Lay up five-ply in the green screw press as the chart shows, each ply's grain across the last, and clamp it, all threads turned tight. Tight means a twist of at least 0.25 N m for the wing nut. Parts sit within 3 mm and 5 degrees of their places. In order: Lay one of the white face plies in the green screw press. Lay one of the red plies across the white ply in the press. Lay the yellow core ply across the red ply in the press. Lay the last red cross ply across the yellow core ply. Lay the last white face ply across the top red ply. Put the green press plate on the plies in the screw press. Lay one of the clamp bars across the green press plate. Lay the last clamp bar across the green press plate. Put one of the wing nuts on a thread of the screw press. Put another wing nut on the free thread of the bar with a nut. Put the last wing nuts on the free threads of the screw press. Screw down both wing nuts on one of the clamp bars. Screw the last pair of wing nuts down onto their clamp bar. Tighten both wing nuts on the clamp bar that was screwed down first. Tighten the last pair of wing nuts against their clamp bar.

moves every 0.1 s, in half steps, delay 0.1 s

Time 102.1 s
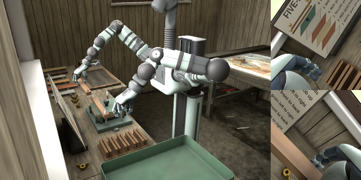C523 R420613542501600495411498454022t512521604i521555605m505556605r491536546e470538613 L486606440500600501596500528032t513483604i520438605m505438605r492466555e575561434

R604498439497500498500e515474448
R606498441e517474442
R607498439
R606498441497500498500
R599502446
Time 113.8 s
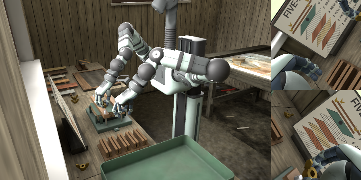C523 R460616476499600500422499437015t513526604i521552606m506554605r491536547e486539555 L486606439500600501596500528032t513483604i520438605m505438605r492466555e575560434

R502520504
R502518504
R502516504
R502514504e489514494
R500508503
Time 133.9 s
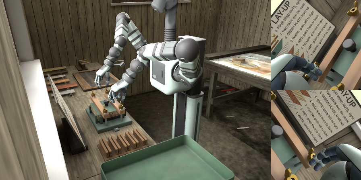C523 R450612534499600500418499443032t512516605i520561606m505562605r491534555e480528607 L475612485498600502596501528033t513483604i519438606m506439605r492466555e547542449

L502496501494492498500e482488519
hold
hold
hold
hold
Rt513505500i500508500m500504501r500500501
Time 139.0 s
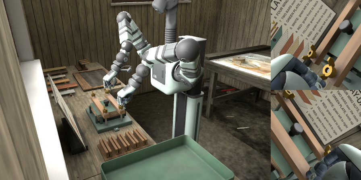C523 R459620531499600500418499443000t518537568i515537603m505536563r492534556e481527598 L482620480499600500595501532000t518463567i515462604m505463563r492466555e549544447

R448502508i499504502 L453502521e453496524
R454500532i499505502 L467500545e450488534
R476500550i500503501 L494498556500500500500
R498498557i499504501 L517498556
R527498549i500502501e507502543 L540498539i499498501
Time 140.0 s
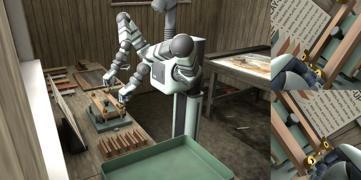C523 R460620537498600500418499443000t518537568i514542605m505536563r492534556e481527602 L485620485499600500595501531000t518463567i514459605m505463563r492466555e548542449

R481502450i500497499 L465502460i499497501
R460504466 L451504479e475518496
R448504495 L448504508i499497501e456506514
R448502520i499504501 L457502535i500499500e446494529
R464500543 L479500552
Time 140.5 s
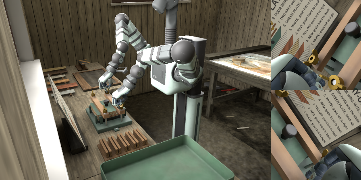C523 R451621531499600500418499443000t518537568i515536603m505536563r492534556e477530599 L475620482500600500595500532000t518463567i514460604m505463563r492466555e542545449

R487498556i499505502 L505498558i499498501
R516498554i499503501 L532498546i499497501
R541498542i500501501 L549498528i499498501
R553498514i500501500 L554498499i500502500
R554498487i500498500 L548500474i501505499
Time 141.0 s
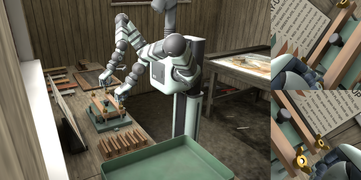C523 R454621541499600500418499443000t518537568i514544606m505536563r492534556e478529608 L480620491499600500595501532000t518463567i513452607m505463563r492466555e539541454

R540500463 L527500453
R521500448i501496499 L503500444i501506498
R494502447i501496499 L477500451i501507498
R468502457i500499500 L456502468e488524486
R451502482i500501500 L448504498i500501500e462512506
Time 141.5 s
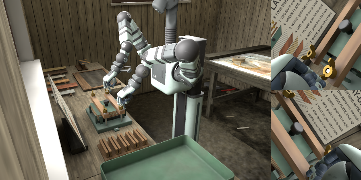C523 R458621530499600500418499443000t518537568i515538604m505536563r492534556e480527596 L481620480499600500595501531000t518463567i516466602m505463563r492466555e548546446

R445502508 L451502523e451498523
R457500535e476520547 L471500546e453488534
R476500553i499503501 L494500556i499496502
R507500556i499503501 L522498553i499498501
R532500550i499503501 L545496540i499499500
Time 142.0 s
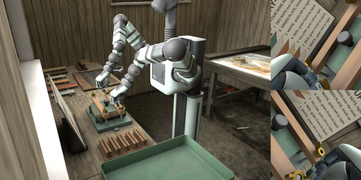C523 R449621536499600500418499443000t518537568i515540604m505536563r492534556e476531603 L475621488500600500595500532000t518463567i515461604m505463563r492466555e539544452

R551498525i500501500 L556498513i499500500
R557498499 L554498487i500502499
R546498470 L537500460i500502499
R530498452i500496499 L515502446
R502500446i501495499 L487502449
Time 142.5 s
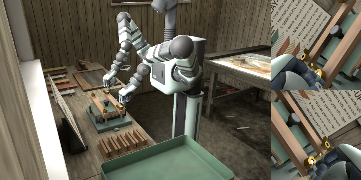C523 R460621537498600500418499443000t518537568i514543605m505536563r492534556e482526600 L485621485499600500595501531000t518463567i515460604m505463563r492466555e547544448

R480502448i501494498 L464504461i499498501
R458504469i501495498 L450504486i499498501e470516499
R447504496i501497498 L447504512i499498501e453506514
R453504524 L461502536
R468504544 L483500550i500499500
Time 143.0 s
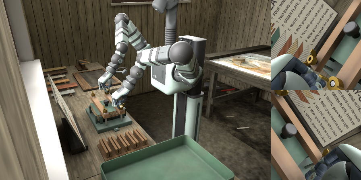C523 R451622531499600500418499443000t518537568i516531600m505536563r492534556e477529598 L475622483500600500595500532000t518463567i515461604m505463563r492466555e541546449

R492502549i499503502 L506498548i499499500
R507502549 L522498540
R520500539i500499500 L530498529i500501500
R529498528 L535498517i500504499
R533498513i501496498 L535498504
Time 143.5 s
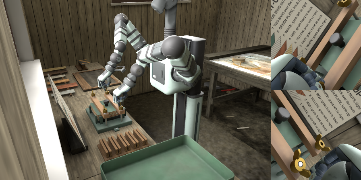C523 R452622541499600500418499443000t518537568i515537603m505536563r492534556e478529607 L479622491499600500595501532000t518463567i514456606m505463563r492466555e538542454

R532498502i501496498 L531498496i500504498
R529498495i500496498 L526500490i501505498
R526498493e504496488 L523500487
R523498490i500497499 L520498485
R519500489 L514498483i500502499
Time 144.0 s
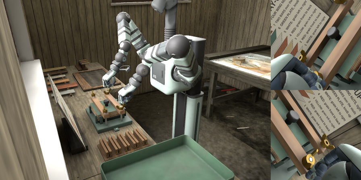C523 R459622540499600500418499443000t518537568i516534602m505536563r492534556e481527604 L485622489499600500595501532000t518463567i515463604m505463563r492466555e543542451

R514500486 L509500482
R512500481i500498499 L510500477i500501499
R509498482 L510500475
R508498483i500501500 L510500472
R506498489i499502501 Li499499500
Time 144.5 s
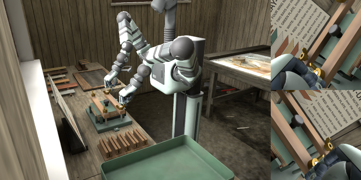C523 R461622537499600500418499443000t518537568i516532601m505536563r492534556e482526599 L485622487499600501595501531000t518463567i515463603m505463563r492466555e546544448

R505498494i499503502
Ri499505503 Li499498501
hold
Ri500503501 Li499497501
Ri499503501
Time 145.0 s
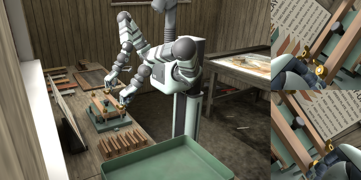C523 R462622536499600500418499443000t518537568i515537604m505536563r492534556e482526599 L487621484499600500595501532000t518463567i515463604m505463563r492466555e548544448

R500500500 Li498495501
R502500501 Li499498501
Li500498501
hold
hold
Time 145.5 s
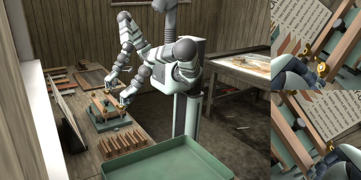C523 R462622536499600500418499443000t518537568i515540604m505536563r492534556e482526598 L486622484499600500595501532000t518463567i515460604m505463563r492466555e548544448

Li500498501
R500500500 L499498502
R501500493 L497498495i499498501
R500500487 L496498489
R500498490 L497500490
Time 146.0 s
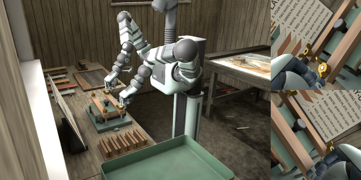C523 R461622534499600500418499443000t518537568i515540604m505536563r492534556e482526597 L486622483499600500595501532000t518463567i514459605m505463563r492466555e548545447

R502498494 Li500501500
L500498500
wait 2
L502500501
hold
R500500503
R501500506
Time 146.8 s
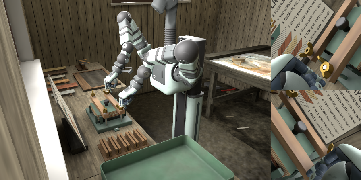C523 R461622533499600500418499443000t518537568i515540604m505536563r492534556e482526596 L485622482499600500595501532000t518463567i514460605m505463563r492466555e549545446

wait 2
R502498501
hold
R502496501 L502496501
R502490501 L502490501e500504497
R502482501 L502482501
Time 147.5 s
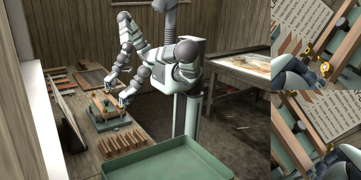C523 R461621534499600500418499443000t518537568i515540604m505536563r492534556e483526597 L485621482499600500595501532000t518463567i514460605m505463563r492466555e549546446

R500472503 L502472501
R497466508e496504538 L499464504
R485468519e480516551 L491466511
R473478527e479520552 L486474514
R473488527e482518542 L489486511
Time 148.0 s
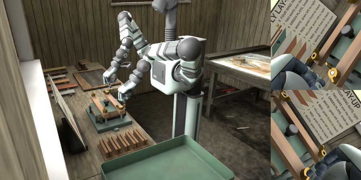C523 R458614537499600500418499443000t518537568i515540604m505536563r492534556e481527607 L484613483499600500595501532000t518463567i514460605m505463563r492466555e551543448

R482494519e485516529
R495496509
R500498503
hold
hold
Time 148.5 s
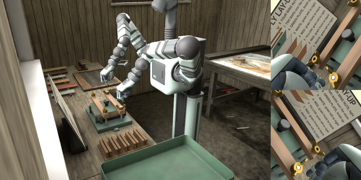C523 R456614539499600500418499443000t518537568i515540604m505536563r492534556e479529611 L483613484499600500595501532000t518463567i514460605m505463563r492466555e550542448

R492512504
R485526509 L502500504
R492532507 L495508516
R503532505 L489516530
R508524503 L492526532
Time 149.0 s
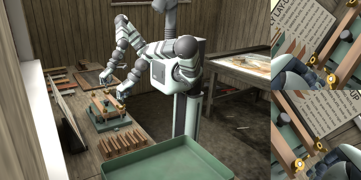C523 R454620540499600500418499443000t518537568i515540604m505536563r492534556e476532610 L482615487499600500595501532000t518463567i514460605m505463563r492466555e547541451

R510516503 L500534526
R517506498 L504532514
R525502494 L509522502
R526498490500500500500 L515510491
R522498485 L518502484
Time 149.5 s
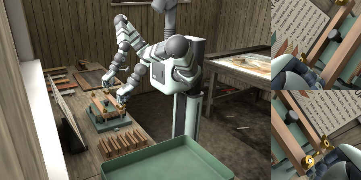C523 R458622539499600500418499443000t518537568i514540604m505536563r492534556e477530605 L483622489499600500595501532000t518463567i514460605m505463563r492466555e542542452

R518498484 L516500482
R517498475 L512500481
R516498470 L509500476
R517498465 L507500472
R517498462i500498499 L505500468
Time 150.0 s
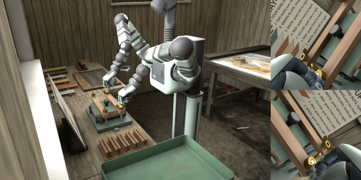C523 R458622539498600500417499444000t518537568i514541605m505536563r492534556e478529601 L484621487499600500595501531000t518463567i515463604m505463563r492466555e546544448

R517500462i501498499 L504502465
Ri501498499 Li499496502
Ri500499500
hold
L508500468i498492503
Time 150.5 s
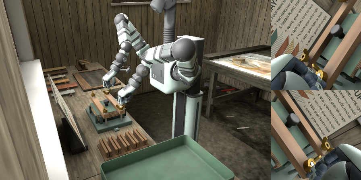C523 R458622538498600500417499444000t518537568i515538604m505536563r492534556e478529599 L483621487499600501595501530000t518463567i516465603m505463563r492466555e548546446

Ri500502501 Li498491503
Li498490503
R518502471i500503501 L509500469i498491503
R510502487 L509500479i497489503
R502500507i500503501 L510502490i497488504
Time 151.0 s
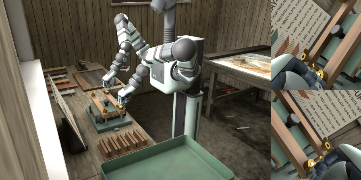C523 R458622538499600500417499444000t518537568i515539604m505536563r492534556e478529601 L484621487499600501595501530000t518463567i516464603m505463563r492466555e548545447

R500488510 L507502501i497488504e471488520
R496474505 L502502507i496489503
R478464493 L499490507
R458466482i499502500e490510515 L493474502
R436478468i499501500 L475464493
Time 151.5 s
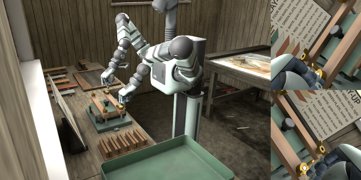C523 R454616537499600500418499443000t518537568i515540605m505536563r492534556e477530608 L484619488499600500595501532000t518463567i514457605m505463563r492466555e544542451

R421490455i499500500 L455464482
R416496451i500501501 L434478468i500501500
R424498455 L419492457i501504499
R445498467i500501500 L415496453
R468498480 L422496456
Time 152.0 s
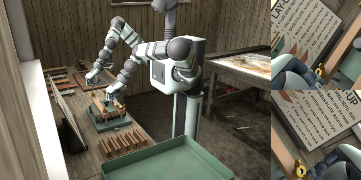C523 R434614526499600500418500443000t518537568i515539604m505536563r492534556e471535600 L465614479500600500595500532000t518463567i514458605m505463563r492466555e540544450

R486498492 L444496471499500502500i500502499e472520500
L468498482
Ri500501501 L485498493
hold
L502500501i500501500
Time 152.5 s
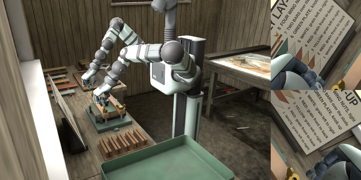C523 R432614524499600500418499443000t518537568i515539604m505536563r492534556e470535598 L456613475500600500595501532000t518463567i515460604m505463563r492466555e537547451

Ri499501501
Li500501500
Li500499500
R502506504 L501506506
R498520509 L497520510
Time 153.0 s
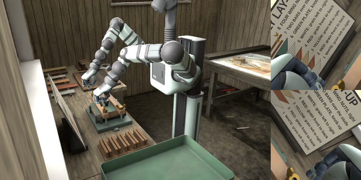C523 R432615525499600500418499443000t518537568i515539604m505536563r492534556e470535598 L456614475499600500595501532000t518463567i515461604m505463563r492466555e536547451

R496528512 L497528513
R499526512 L499524512i500499500
R505516517 L505516517
R512506527 L512506527i500499500
R524498531 L524500531i500499500
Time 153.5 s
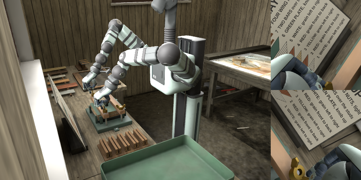C523 R432620529499600500418499443000t518537568i515539604m505536563r492534556e468537601 L457620479500600500595501532000t518463567i515462604m505463563r492466555e533548452

R540498524 L540496524
R550500504i500501500 L552498505
R550498478e507492472 L551498477i499500500
R535498459e500498454 L533500455
R509500446 L506500444
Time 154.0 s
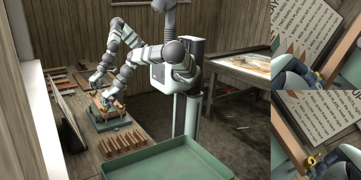C523 R442620528499600500418499443000t518537568i515539604m505536563r492534556e471535599 L466619478499600500595501532000t518463567i515461604m505463563r492466555e540548448

R481502450 L477502451i499498501
R460502466i500502501 L458502469i499497501
R449500493i500502501 L450502496
R450500522 L453502521i499494502e454506522
R465500541i499503501 L468500541
